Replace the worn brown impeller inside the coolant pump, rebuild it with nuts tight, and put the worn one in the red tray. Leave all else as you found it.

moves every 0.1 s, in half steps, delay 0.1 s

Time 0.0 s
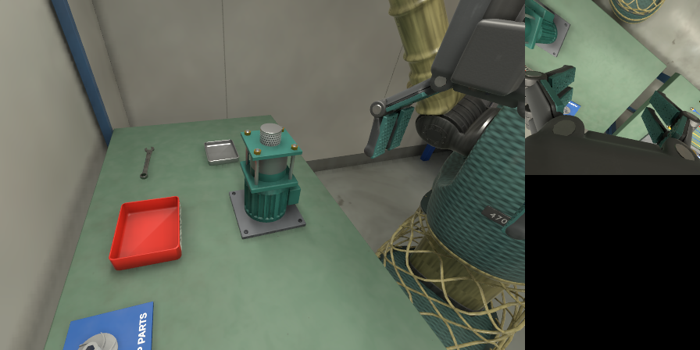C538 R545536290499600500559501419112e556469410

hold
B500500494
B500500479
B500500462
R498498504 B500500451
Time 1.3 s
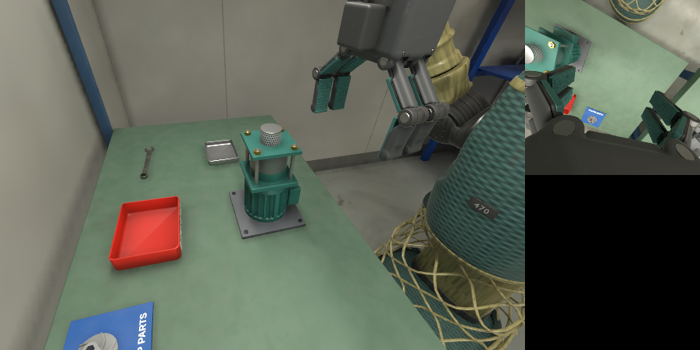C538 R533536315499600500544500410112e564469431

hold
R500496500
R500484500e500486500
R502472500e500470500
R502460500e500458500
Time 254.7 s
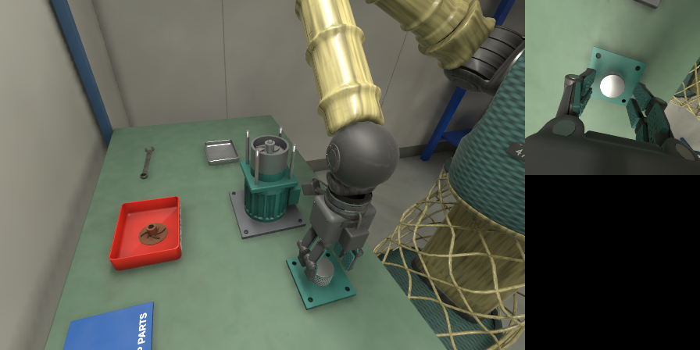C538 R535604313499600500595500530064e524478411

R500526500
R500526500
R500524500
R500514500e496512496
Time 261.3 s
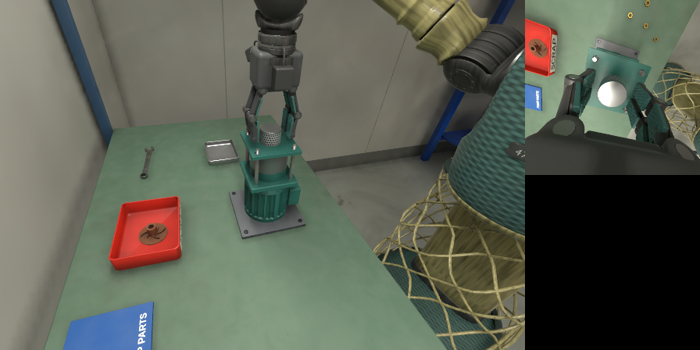C538 R508557361500600501595500530064e542474474

R498456542500462500500e520516546
R494480577500456500500e526538574
R494504599500452500500e532558590
R495522603500450500500e534568589
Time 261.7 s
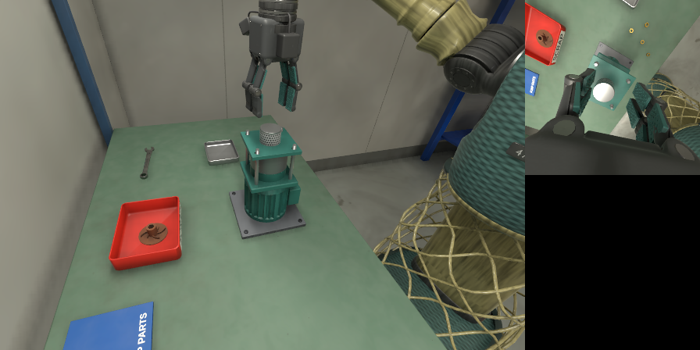C538 R507550373499600500583500556064e548482489

R496542593502450500500e531572580
R495560581502452500500e526574568
R496578571502452500500
R497596560502452500500
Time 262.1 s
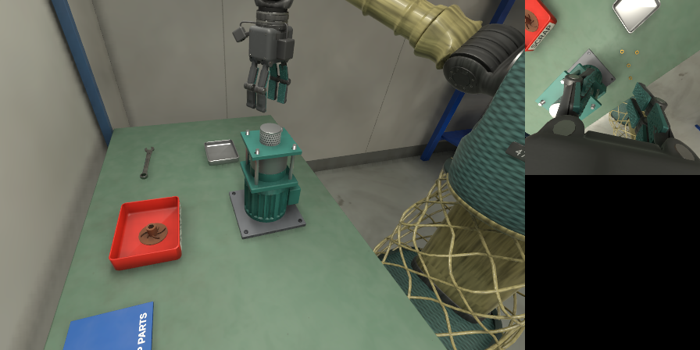C538 R506560392500600500556500583064e554498504

R498608546502452500500
R499616534500450500500
R500616522500450500500e499550514
R501610514500452500500
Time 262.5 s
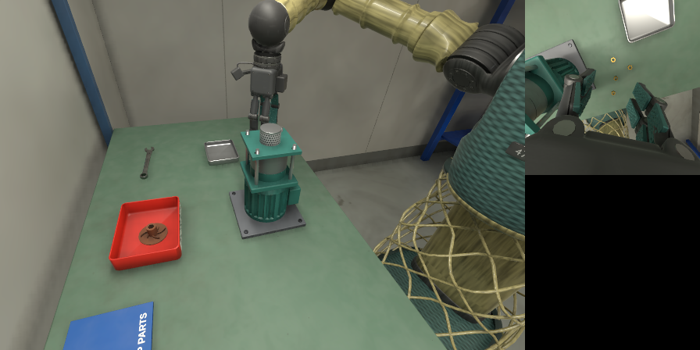C538 R505584402500600500523500597064e555509510

R501594508500454500500
R500572502500458502500
R502548500500470502500
R502520498
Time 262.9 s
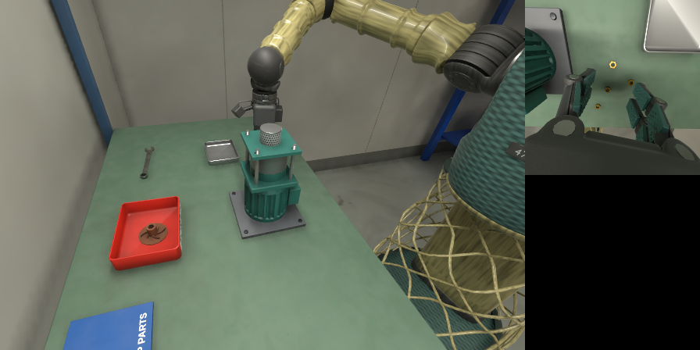C538 R505603403500600501490499599064e553513508

hold
R502498500500500500500
hold
hold
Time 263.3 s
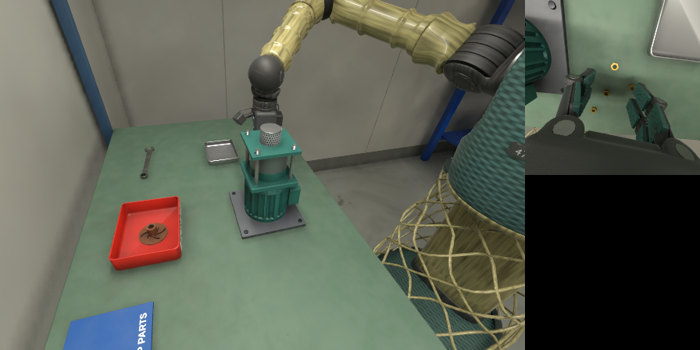C538 R506604403500600501487499599064e553513508

R492506497500500500461
R483512493500498500500
R479516492
R479516494500498500500
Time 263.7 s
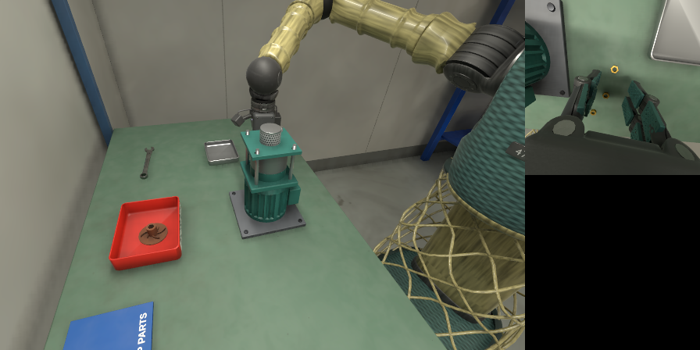C538 R503606403500600501486499599025e551512506

R481518494
R481518494500498502500
R486520495e489506491
R492522497500498500500
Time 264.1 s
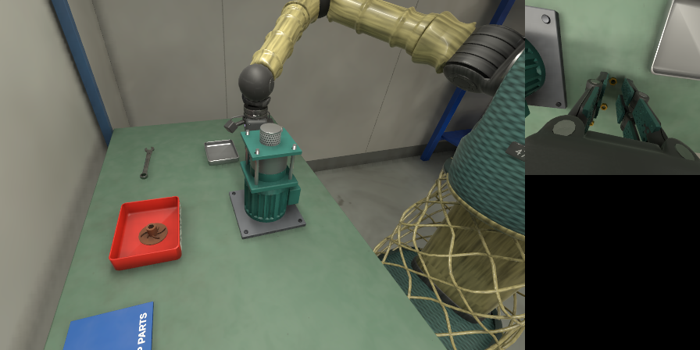C538 R499610401500600501485499599025e548512503

R498522500
R500520498
hold
R502502500
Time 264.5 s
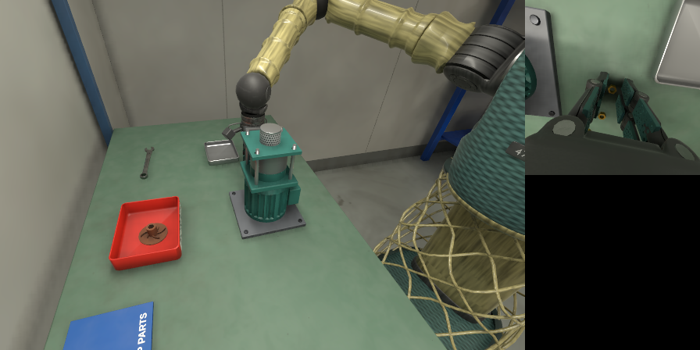C538 R498615401500600501484499599025e547512502

hold
hold
R500502500500500500490
R500502500500500500490
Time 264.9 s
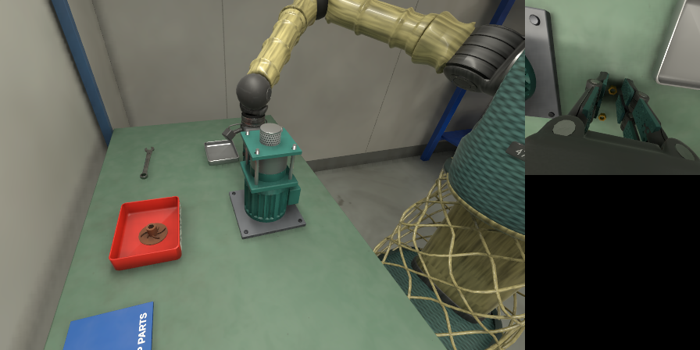C538 R498615401500600500484499599025e547512502

R502502500500500500479
hold
hold
hold
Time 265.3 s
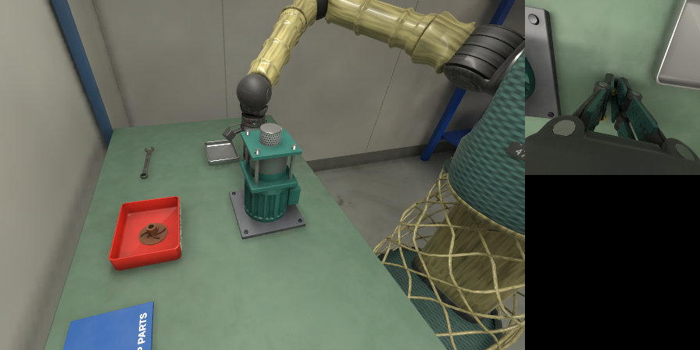C538 R498615401500600500484500599008e547512502

hold
hold
R500474498
R500446498500498500500
R502414498500492500500
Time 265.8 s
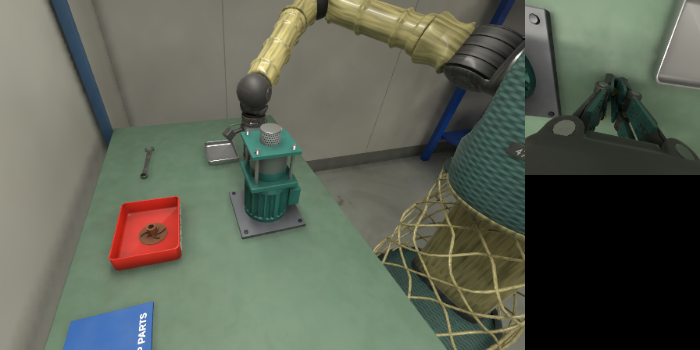C538 R498612401500600500484500599008e548511503

R504396496502488500500e519484516
R505386492502486500500
R507384487500486500500
R510382481500486498500
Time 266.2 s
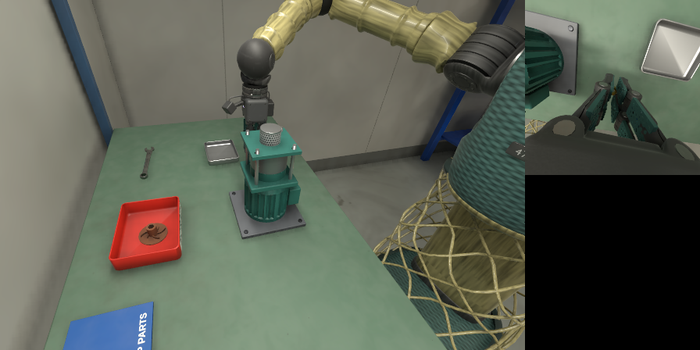C538 R499590400499600500475499597008e552507506

R514384475502484498500
R519392464502484500500e496458480
R526402454502486500500e492456475
R533420445500486500500
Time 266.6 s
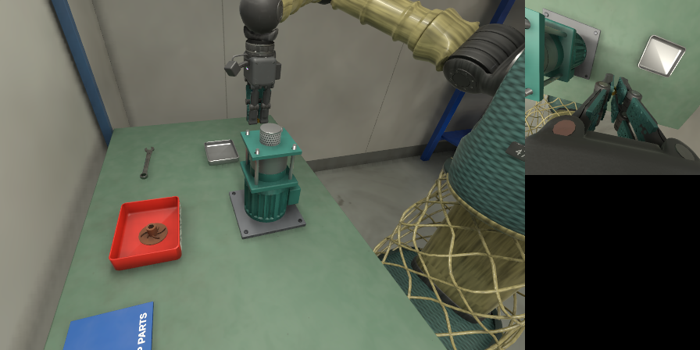C538 R502566394499600500465499594008e552498502

R537438437500484500500
R540462430500484498500
R540482428500486498500
R533506441500486498500e476476458
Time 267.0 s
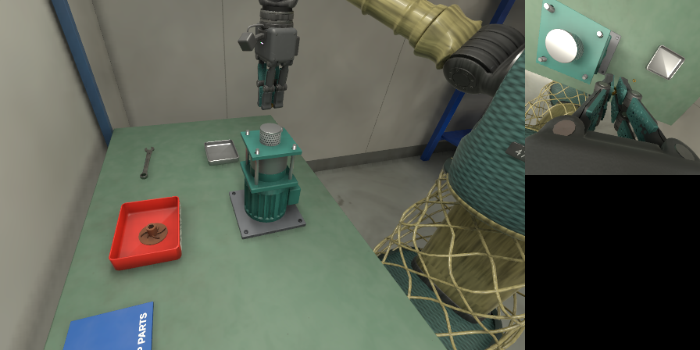C538 R510554381500600501454499589008e548487493

R524522456498486500500e479494470
R514532477498490500500e485506485
R505530492498494500500
R502518500500496500500
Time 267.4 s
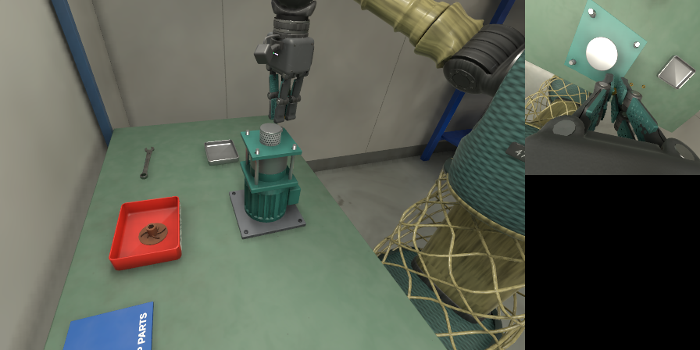C538 R515559373500600501447499585008e545487488

hold
R502500498500500500500
R500498498
hold
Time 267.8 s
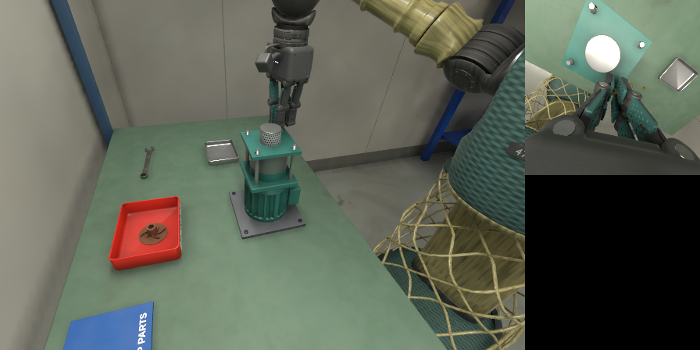C538 R515560373500600501446499584008e545487488

R500502500
R500506498
R500508498
R500508498
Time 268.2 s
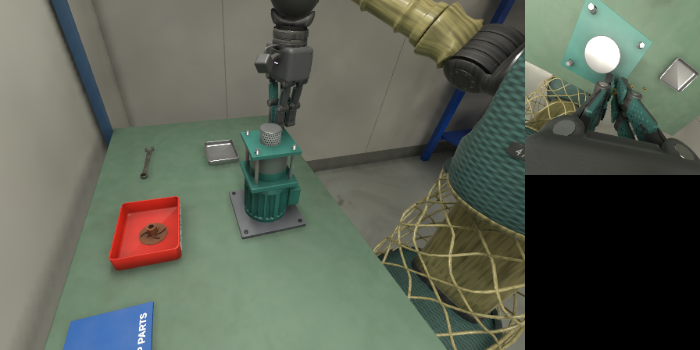C538 R515561373500600500446499584008e544487488

R502508500
R502508500
R500506500
hold
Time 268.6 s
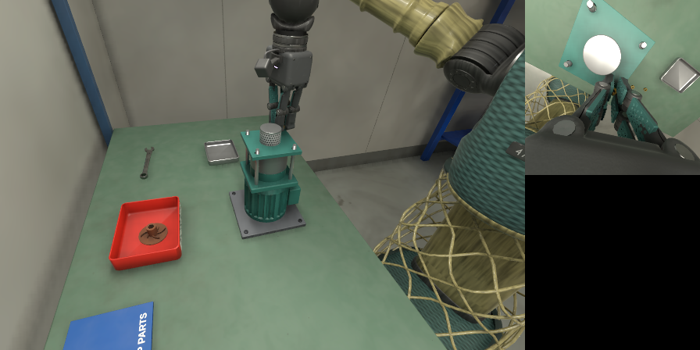C538 R515563373500600500446499584008e544487488

hold
R500502498500542500500
R500502498500586500500e504488496
R500502498500602500500
R500500500500606500500
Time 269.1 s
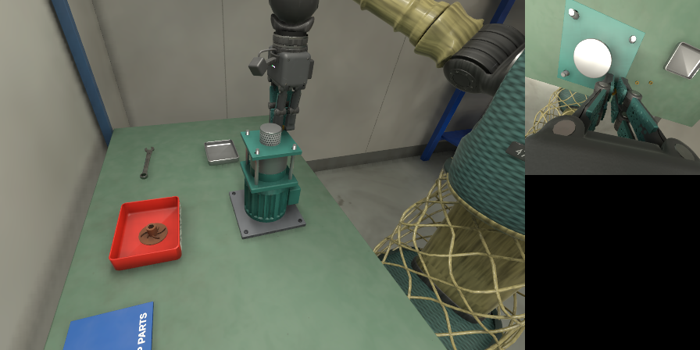C538 R515563373500600501483499599008e545485487

R500500500500608500500e507478493
R500500498500608500500
R500500498500608500500e505478492
R500500498500608500500
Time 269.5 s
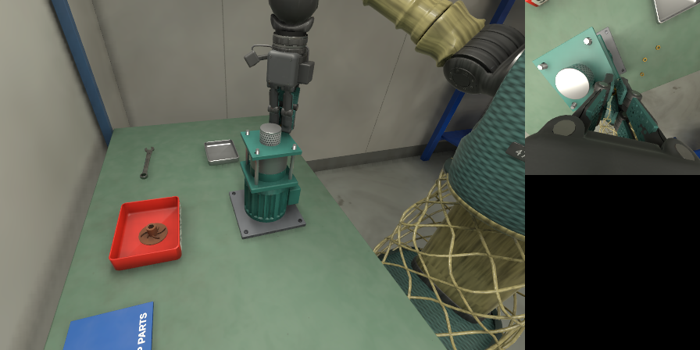C538 R515563373500600500559500581008e547480486

R500500498500606500500e509476491
R500500498500608500500
R500500498500608500500e509472487
R500500498500608500500
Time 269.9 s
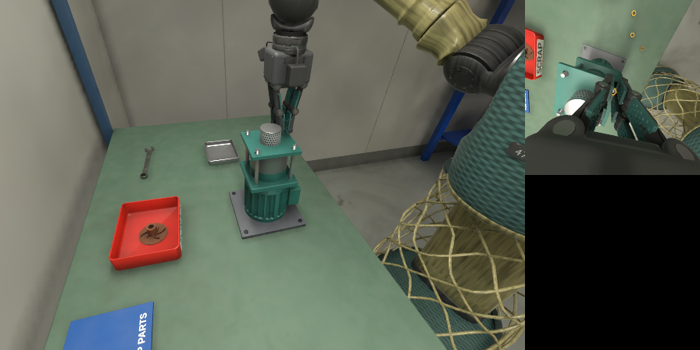C538 R515563373500600500599500514008e549474484

R500500498500608500500e511468483
R500500498502606500500
R500500498502606500500e512464481
R500500498500608500500
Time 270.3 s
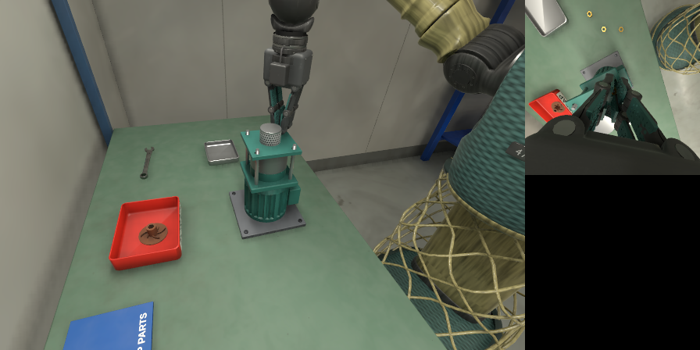C538 R515563373500600500579500439008e552467480

R500500498500608500500e518458478
R500500498500608500500
R500500498500610500500e522452470
R500500498502612500500e521450466
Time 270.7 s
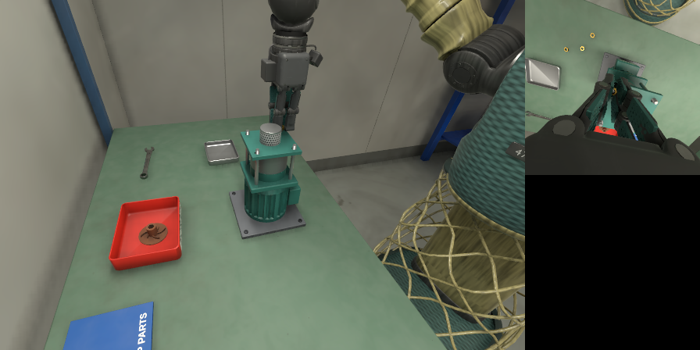C538 R515563373500600500511500401008e556457475

R500500498502612500500
R500502498500612500500e528442453
R500502498500614502500e530442449
R500502498502616500500
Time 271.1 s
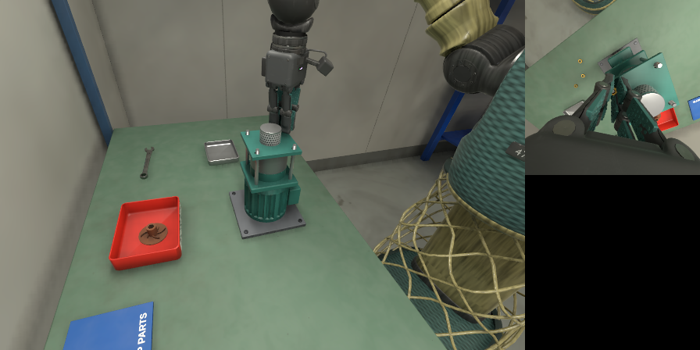C538 R515563373500600500433500426008e562445466

R500502498502618500500e538436429
R500502498502618500500e540438424
R500502500500618500500e541438418
R500502500502606502500e539444416
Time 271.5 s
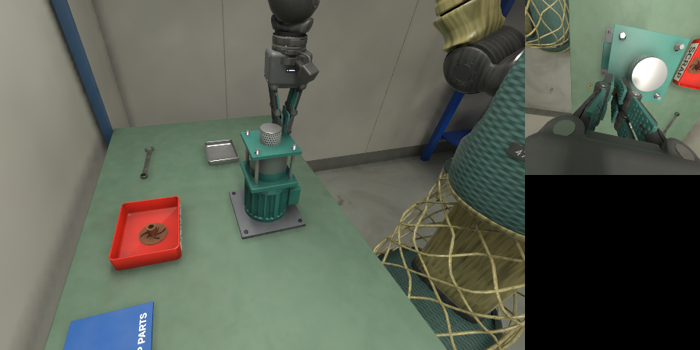C538 R515563373500600500400500505008e570431450

R500500498502562502500
R500500498502522500500
hold
hold
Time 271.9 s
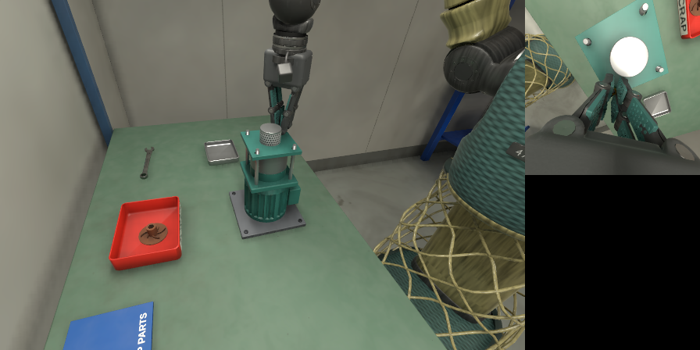C538 R515563373500600501410500543008e574427443

R500500498500498500510
R500500500500498500508
hold
hold
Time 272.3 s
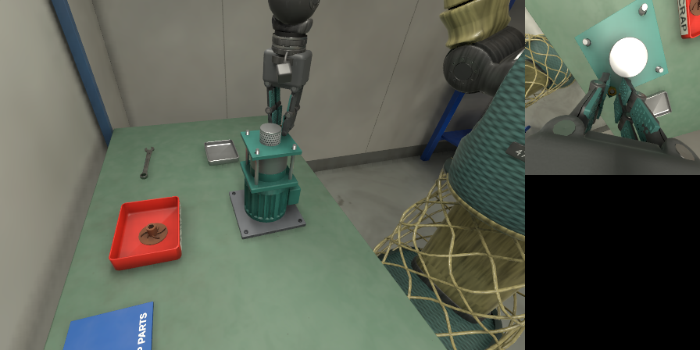C538 R514563373500600501409500542016e573427443

R502500498500488500500
R502500498500448500500e479526542
R500500500500406500500
R498500502498386500500e459560584
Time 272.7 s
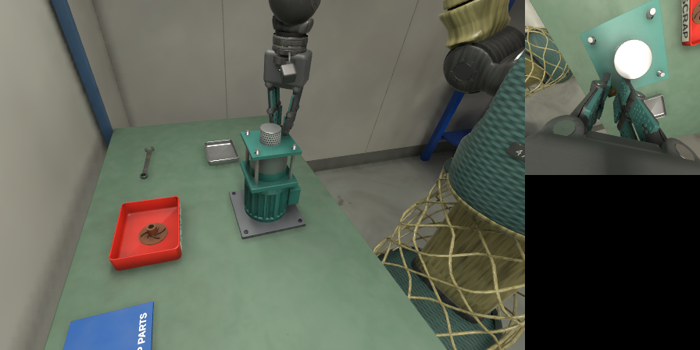C538 R515563373500600501402500518016e570432451

R500498500498382500500e457566584
R502498498500382500500e460568574
R500500498500384500500e463566561
R500500500500386500500e466562553
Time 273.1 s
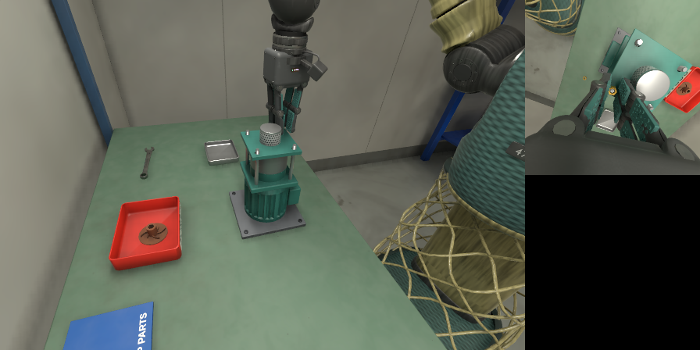C538 R515563373500600500423500436016e561446467

R500500500500388500500e470558547
R502500500500390500500e471556541
R502498498500390500500
R500498498500388500500e478550530
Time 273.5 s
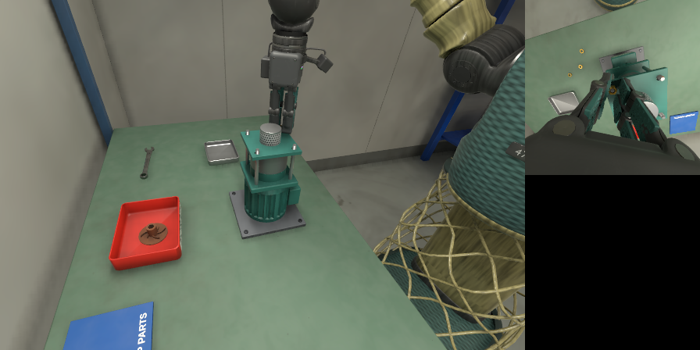C538 R515563373500600500497500400016e555458476

R500500498500390500500
R500502500500390500500e480548526
R502500500500392500500
R502500500500394500500e484540519
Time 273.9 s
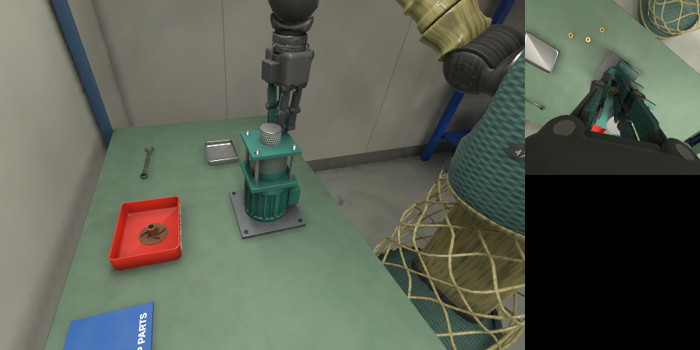C538 R514563373500600500571501430016e551468481

R502500498500396500500
R500500498500394500500e487534513
R500500498500392500500
R502500500500394500500e489532511
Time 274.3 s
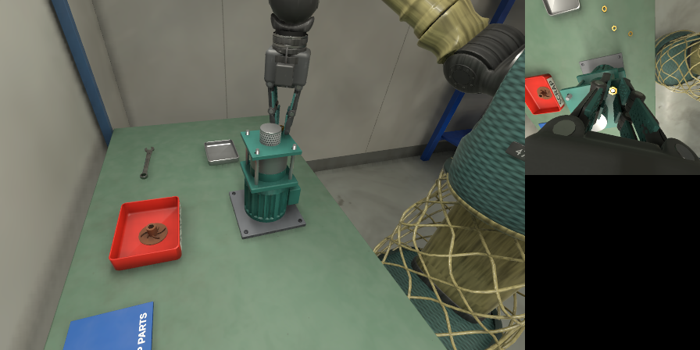C538 R514563373500600500600500501016e549475484

R502500500500394500500
R500500500500394500500e489530511
R500498498500396500500
R500500498500394500500e491526507
